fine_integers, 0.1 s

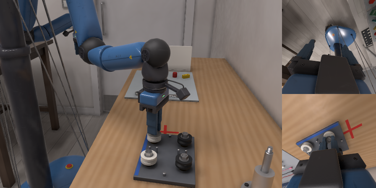R 124 -650 60, 0 0 -100, 89 46 0, 16. L 276 250 87, 0 0 -100, 0 -100 0, 94. Base. Camera -268 -1132 427, 54 75 -38, 81 -58 0
12359,-64951,5999,16349,26820,-21,1607,27621,24979,8711,-31413,-1,1,9400,0,0,0

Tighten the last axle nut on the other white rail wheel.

12360,-64965,5976,18207,25596,-15,3108,27636,24987,8704,-31416,-1,3,9400,-13,-15,-1
